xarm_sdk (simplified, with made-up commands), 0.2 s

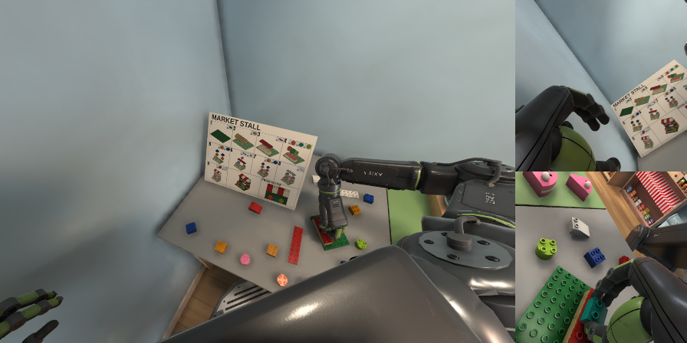R 230 -328 66, 0 1 -100, -99 11 0, 25, tips 15 28 124, 24 68 125, 6 68 125, -10 43 56, -22 42 51. L 198 302 271, 55 -54 -64, -45 46 -77, 42, tips 15 -18 124, 24 -76 126, 6 -75 125, -10 -40 66, -21 -39 59. Base. Head -19 51. Camera 91 -25 636, 60 -21 -77, -32 -95 0
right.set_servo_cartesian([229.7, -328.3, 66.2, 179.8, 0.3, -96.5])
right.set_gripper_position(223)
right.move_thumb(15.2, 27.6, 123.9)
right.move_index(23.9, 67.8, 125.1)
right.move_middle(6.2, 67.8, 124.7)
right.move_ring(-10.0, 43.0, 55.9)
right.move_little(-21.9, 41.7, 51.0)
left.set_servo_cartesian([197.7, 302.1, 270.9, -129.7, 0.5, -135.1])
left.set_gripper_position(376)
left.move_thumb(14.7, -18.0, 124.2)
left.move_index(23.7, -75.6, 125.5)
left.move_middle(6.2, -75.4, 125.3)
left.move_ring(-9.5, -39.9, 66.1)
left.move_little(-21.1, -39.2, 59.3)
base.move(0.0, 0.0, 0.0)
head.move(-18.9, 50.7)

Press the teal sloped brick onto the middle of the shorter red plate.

right.set_servo_cartesian([232.5, -324.5, 61.8, 179.4, -0.8, -95.8])
right.set_gripper_position(93)
right.move_thumb(19.2, 62.6, 108.2)
right.move_index(21.5, 47.2, 118.2)
right.move_middle(5.3, 49.0, 116.8)
right.move_ring(-10.3, 42.4, 56.0)
right.move_little(-21.4, 41.3, 51.0)
left.set_servo_cartesian([197.9, 302.1, 270.8, -129.7, 0.5, -135.1])
left.move_thumb(14.7, -18.1, 124.2)
left.move_index(24.2, -76.3, 125.5)
left.move_middle(6.1, -75.2, 125.3)
left.move_ring(-9.5, -39.9, 66.3)
left.move_little(-20.8, -39.3, 58.4)
base.move(-0.2, 0.0, 0.0)
